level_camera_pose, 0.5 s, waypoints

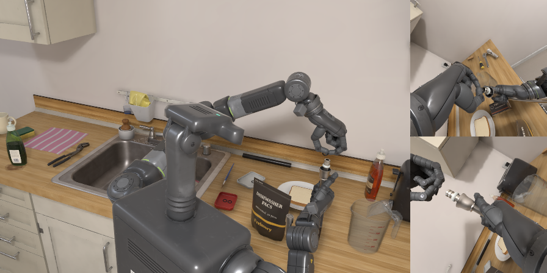R 351 622 970, -18 -26 95, 98 -6 17, 0, tips 64 97 78, 23 43 57, 5 43 52, -12 41 46, -28 38 49. L 369 510 923, 6 100 3, -95 5 32, 0, tips 19 -40 105, 19 -53 107, 7 -46 60, -10 -44 54, -22 -43 49. Base. Camera 865, 1 45 90, 100 -2 0
R588656492482474595598494517000t500500500i500500500m500500500r500500500l500500500 L592628481506600503405505532000t500500500i500500500m500500500r500500500l500500500 B500500500

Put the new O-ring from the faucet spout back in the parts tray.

R588655492482475595598494517000t501499501i500502499m500503501r500502499l500501499 L591624484505600503404504528000t499497499i500503499m500501504r500501503l501501502
